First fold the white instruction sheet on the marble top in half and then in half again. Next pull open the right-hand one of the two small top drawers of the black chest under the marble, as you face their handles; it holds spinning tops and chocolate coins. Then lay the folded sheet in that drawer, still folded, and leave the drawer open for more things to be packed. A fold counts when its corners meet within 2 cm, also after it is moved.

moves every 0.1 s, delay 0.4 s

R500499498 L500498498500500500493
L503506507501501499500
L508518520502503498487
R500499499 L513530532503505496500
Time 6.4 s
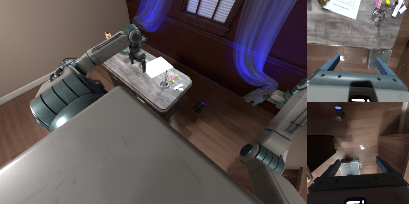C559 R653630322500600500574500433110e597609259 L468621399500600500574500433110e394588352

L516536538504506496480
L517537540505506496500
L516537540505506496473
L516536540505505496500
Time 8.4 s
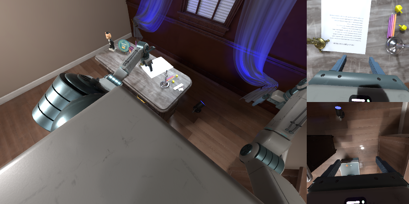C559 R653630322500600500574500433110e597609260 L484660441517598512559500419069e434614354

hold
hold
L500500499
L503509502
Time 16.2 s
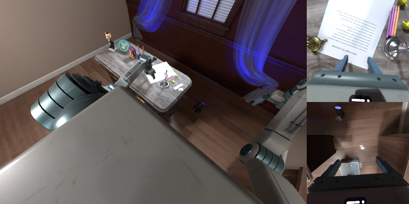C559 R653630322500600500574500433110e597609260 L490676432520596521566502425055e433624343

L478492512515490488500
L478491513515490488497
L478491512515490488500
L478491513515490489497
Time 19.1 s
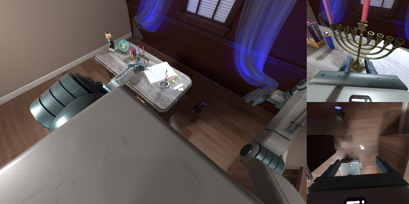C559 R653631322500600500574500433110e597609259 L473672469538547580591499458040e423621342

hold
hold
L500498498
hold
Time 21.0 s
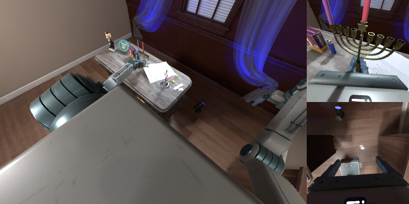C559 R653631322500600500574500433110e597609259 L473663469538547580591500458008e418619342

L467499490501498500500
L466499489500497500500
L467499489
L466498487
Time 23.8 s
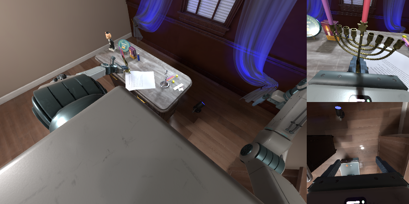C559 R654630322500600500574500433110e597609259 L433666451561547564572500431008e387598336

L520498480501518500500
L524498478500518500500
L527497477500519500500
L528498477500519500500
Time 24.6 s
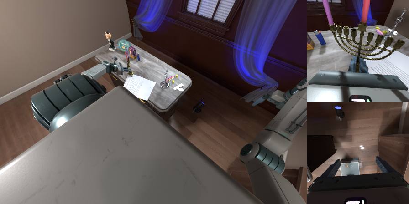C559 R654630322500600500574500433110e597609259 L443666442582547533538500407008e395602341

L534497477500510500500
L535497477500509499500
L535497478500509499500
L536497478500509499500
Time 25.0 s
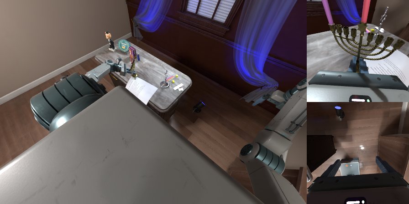C559 R654631322500600500574500433110e597609259 L454667434587547514516500401008e398605342

L534497480501509500500
L524497485
L512497491500504500500
hold
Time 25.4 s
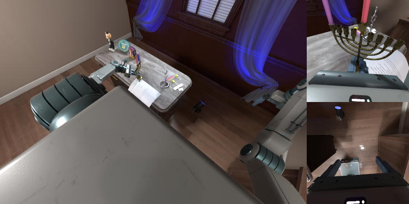C559 R654630322500600500574500433110e597609259 L466667427588547504504500400008e401608341

hold
hold
hold
hold
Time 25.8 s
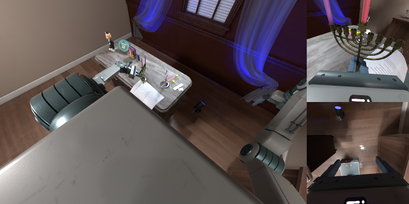C559 R653631322500600500574500433110e597609259 L474667422588547497497500400008e403611340

hold
R484510498505500505495 L507497492
R468520497510500511490 L514498486
R454528495514500515500 L519498481
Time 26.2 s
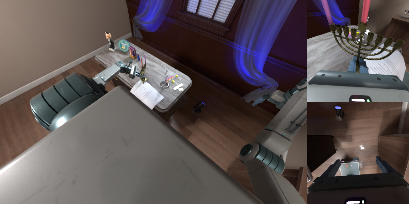C559 R653630322500600500574500433110e597609259 L475667422588547496496500400008e404611341

R451528494515500516485 L520497479
R450529494515500516500 L520497479
R450529495515500517495 L521497480500499499500
R450529496515500517500 L521498480
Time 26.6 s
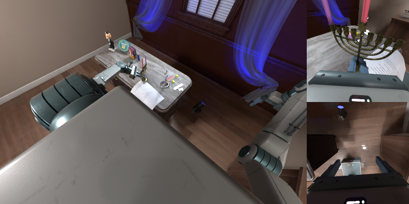C559 R649634322495600504574506433110e595613257 L477667420588547496496500400008e403611339

R451528497516500517495 L521498480
R451528496516500517500 L520498480
R451527496516500517495 L520498479
R450527497515500517500 L520497480501500500500
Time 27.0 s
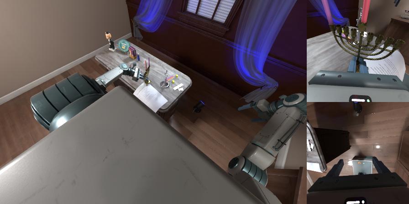C559 R633644321477595521570531436090e588625247 L484667414588547496496500400008e402613336

R451527499515500517500 L520498480
R452526501515500517500 L520498480
R454524502516500516497 L521498480
R455523503516500516500 L521498480
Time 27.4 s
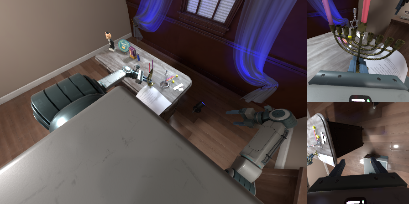C559 R616654320459583537562555444080e580634235 L491667408588547497497500400008e401616332

R456523503515500516500 L521498480500499500500
R456523503515500517500 L521498479
R456523504515501517496 L521497480
R456523505516501517500 L520498480
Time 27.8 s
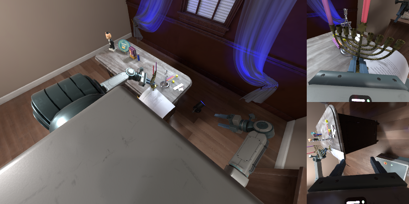C559 R600663321444566550549575455077e570640226 L498667402588547497497500400008e402619329

R457523505515500516500 L520498480
R457522505515500516500 L520498480
R457522505515500516497 L521498480
R458522505515500516500 L521498480
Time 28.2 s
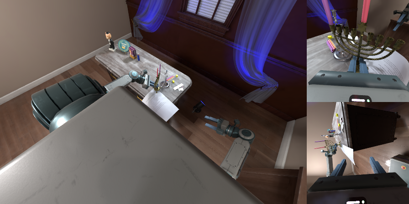C559 R585671322434544560533590470073e560644222 L505667395588547498498500400008e404622325

R460521504515501515500 L520498481
R472514502510501511500 L514498486
hold
R495501499
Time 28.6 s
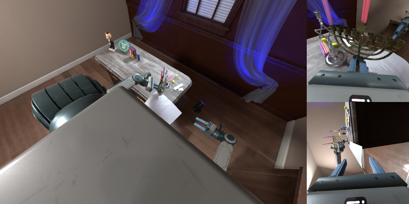C559 R572678324428523565517597485070e553645221 L511667390588547498498500400008e407626321

hold
hold
hold
hold
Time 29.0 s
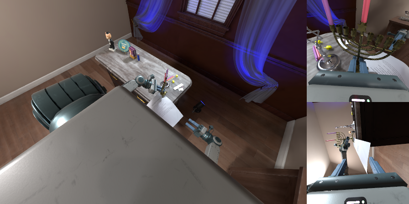C559 R560685326427501568500600499070e550644224 L517667385588547498498500400008e410629318

hold
R501498498
hold
hold
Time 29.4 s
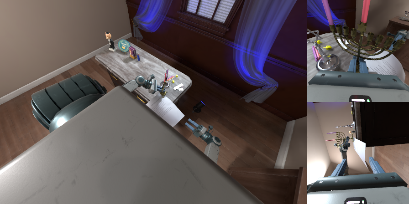C559 R559685326427500568500600500070e550644225 L518667385588547498498500400008e410629318

R500498498
hold
hold
hold
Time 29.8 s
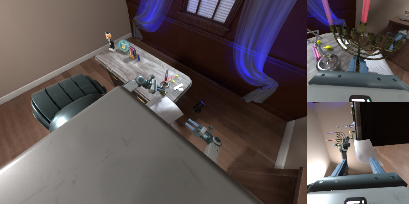C559 R559685326427500568500600500070e550644224 L518667385588547498498500400008e410629318

hold
hold
hold
hold
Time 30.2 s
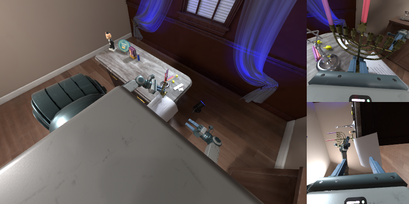C559 R559685325426500568500600500070e550644224 L518667385588547498498500400008e410629318

hold
hold
hold
hold
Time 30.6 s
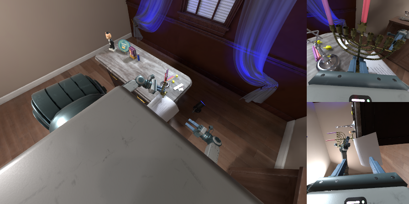C559 R559685325426500568500600500070e550644224 L518667385588547498498500400008e410629318

R506496492503501502503 L507489493500499500500
R512493485505502504505 L514480488
R518492479506503505500 L520474483500498500500
R519490478506503506503 L521472482
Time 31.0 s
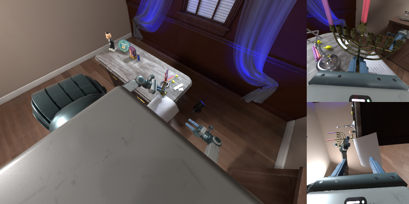C559 R559685325427500568500600500070e550644224 L518667385588547498498500400008e410629318

R519490479506504506500 L521471482
R517490481506504506500 L521471483500499499500
R514491483506504505500 L521471483500499499500
R512491485506504505504 L521471483500498500500
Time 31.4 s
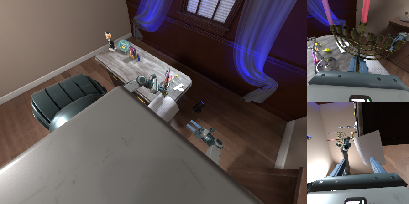C559 R562684322428495569496600504075e551645221 L521663382588547499499500400008e411630317

R510491487507504506500 L522470483500498500500
R508492489508504506500 L523468482
R507493491508504506500 L523467482500498499500
R505493493508504506503 L524466483501498499500
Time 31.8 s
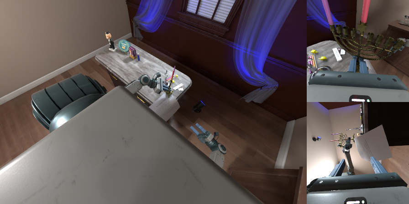C559 R568681317431487571491599510078e553645217 L527655377588547500500500400008e413632315

R504493494507504506500 L524466484500497500500
R503493494507504506500 L524466484500497500500
R503493495508504506500 L524466483
R503493495508504506503 L524466483500498499500
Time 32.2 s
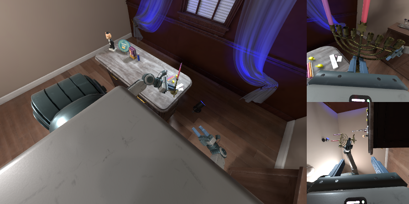C559 R571679312436475573484597519082e554646214 L536644371588547502503500400008e419636313

R503493495508504506500 L524466483501498499500
R502493495507504506500 L524466483500497500500
R502493494507505505500 L523466483
R502493494507504505500 L522467484500498500500
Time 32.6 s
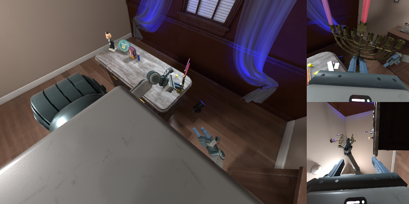C559 R573677311442465573479594528085e554646214 L544633366588547505506500400008e430640311

R502495495505503504500 L515476488
L508486493
hold
hold
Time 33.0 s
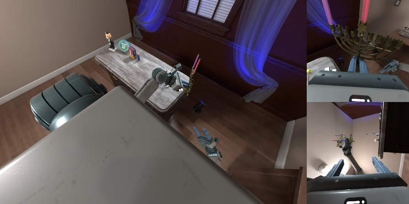C559 R573675310448455573474589537088e554646215 L552623361588547508509500400008e445644307

hold
hold
hold
hold
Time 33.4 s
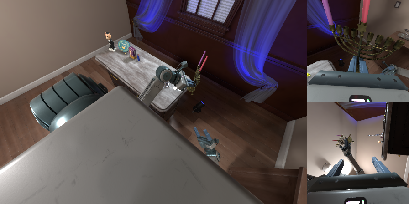C559 R574674309452450572472586542088e553646215 L556617359588547509510500400008e454644305

L500499499
hold
hold
hold
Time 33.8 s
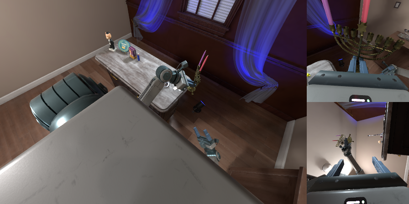C559 R574674309452450572472586542088e553646215 L557617359588547508510500400008e454644305

R500502496496499494500 L483499510500496500500
R500505493491497488500 L467500522500493500500
R500507490488496484500 L454501532500491500500
R499508489486496483500 L450500535500491499500
R500509489486496482500 L449500535501491499500
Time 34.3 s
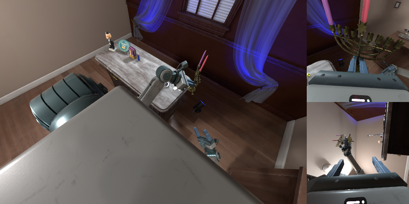C559 R574674309452450572472586542088e553646215 L557617359588547508510500400008e454645305

R503509488486497482500 L450500535501491500500
R504510488486496482500 L452500534501490500500
R504510487486496483500 L452500534500490500500
R503510487486496483500 L452501535500490500500
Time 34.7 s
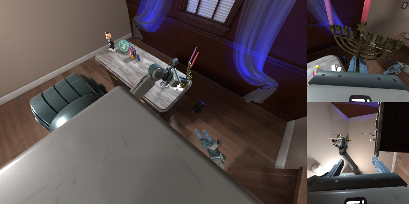C559 R574676306443467575484594530088e553646209 L544618368587547516518500402008e433639315

R503509487486496482497 L452502536500491500500
R504509487486496482500 L453503538500491500500
R504510487486496482500 L455505539500490500500
R505510487487496483500 L458508541501489500500
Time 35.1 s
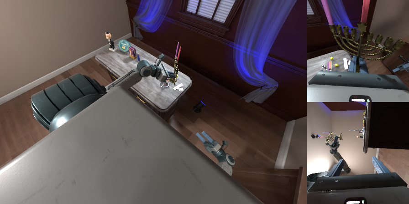C559 R575680303435492575504599514088e554646202 L528619380584547526529500404008e405622327

R505510487487496483500 L461510542501487500500
R506509486486496483500 L464513545501486500500
R506509486486496482500 L466516546500485500500
R506509485486496482500 L468518548500484500500
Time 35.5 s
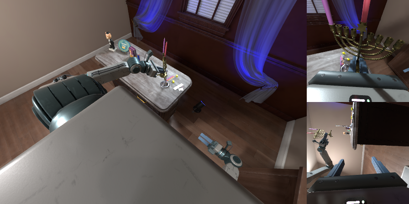C559 R577683299432515572522598500085e554646197 L514620391582547533538500408008e385596336

R506509485486496482500 L469520548500484500500
R506509485486496483500 L471521549501484500500
R507508486486496483497 L472522549501484500500
R507508485486496483500 L473522549500484500500
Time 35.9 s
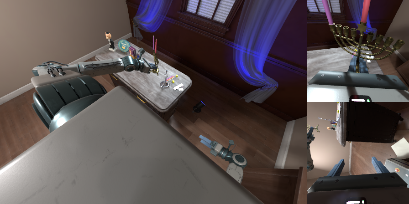C559 R578687295436543563544588485085e553646195 L499625408575547547553500415008e379582340

R507508485486496482500 L473522549500484500500
R507508485486496482500 L473522548500484500500
R507507485486496482500 L474523548501484500500
R507507485486496482500 L476523546501485500500
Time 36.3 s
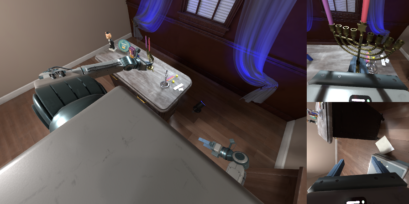C559 R581690290444565552562574474085e551647195 L489633425565547560568500427008e382590338

R508507484486496482500 L480523545500487500500
R509506484486497483500 L484521541500490500500
R509506484486497483500 L487520538500493500500
R509505484486496483500 L490520535500495500500
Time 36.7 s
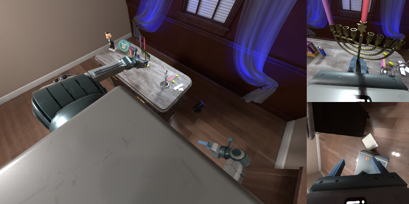C559 R583693285458583537577554467082e546647197 L479641442553547571580500440008e390601337

R508505484486496482497 L492520534500496500500
R508505484486496482500 L493520534500497500500
R508504485487496483500 L493520534500497500500
R506502489490497488500 L494520533500497500500
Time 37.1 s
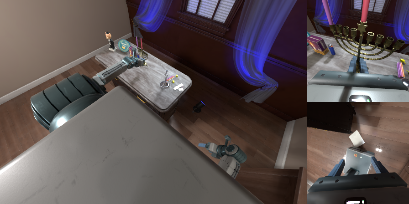C559 R586696281473593523586534463082e539647201 L473648455544547577587499450008e401610339

L495519531500497500500
L496519527
L498518522500498500500
L499517515
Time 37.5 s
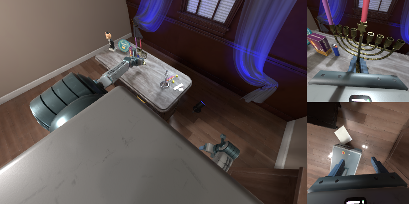C559 R588698276492599507593510464082e530646206 L469656468541547578589499454008e413615344

L499515509501499500500
L499510504
hold
hold
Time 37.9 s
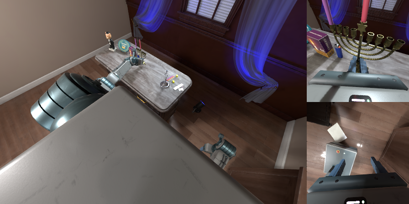C559 R590698274500600500594500465079e527645208 L467665479538547579590499457008e425615350

hold
hold
hold
hold
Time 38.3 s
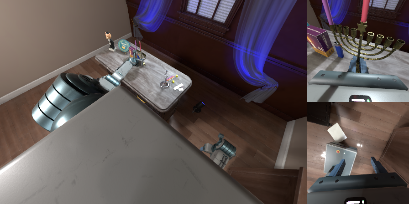C559 R590698274500600500594500465079e527645208 L466670482537547580591499458008e432614353

L501496498
L501495498
hold
hold
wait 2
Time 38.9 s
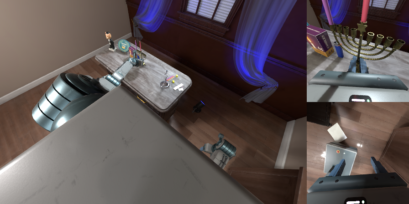C559 R590698274500600500594500465079e527645208 L466670483537547580591499458008e432614354

L500499497
L500501497
L501503498
L501503498
L501504498
L500504498
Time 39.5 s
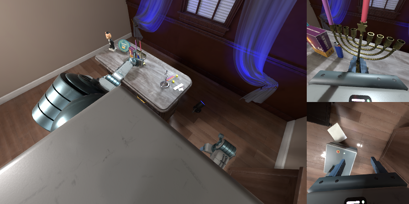C559 R590698274500600500594500465079e527645208 L466670483537547580591499458008e432614354

L501504498
L501506498
L500498499500500500500
L500498498
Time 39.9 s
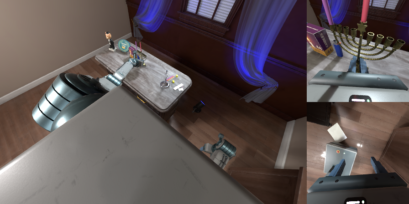C559 R590698274500600500594500465079e527645208 L467672483537547580591499458008e434614354

hold
hold
hold
hold
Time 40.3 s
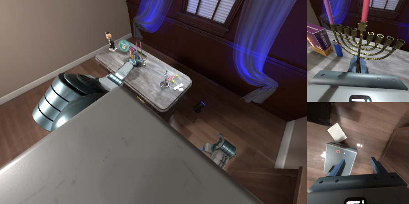C559 R590698275500600500594500465079e527645209 L467672484537546581591500458008e436614356

L500498498499500500527
hold
hold
hold
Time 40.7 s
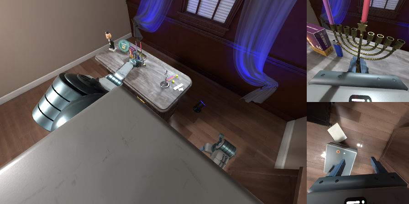C559 R590698274500600500594500465079e527645208 L467672483537546581591500458008e434614355

hold
L500498498
L499497497
L495496487
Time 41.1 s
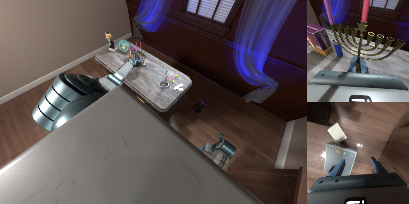C559 R590698274500600500594500465079e527645208 L467672483537547580591499458008e434614355

L489494475
L484492464
L483490459500500500503
L487488458499501501500
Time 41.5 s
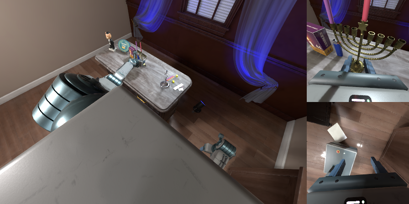C559 R590698274500600500594500465079e527645208 L467672483537547580591499458035e434614354

L493486458498502501507
L500481456496504502500
L506478452493506504513
L512473448491507505500
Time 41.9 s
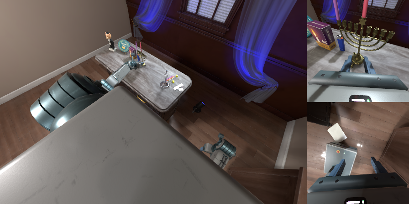C559 R590698274500600500594500465079e527645208 L462671473537547580591500458035e420617345

L515471446490508506506
L518470445490509506500
L520471445489509506504
L524474445489509506500
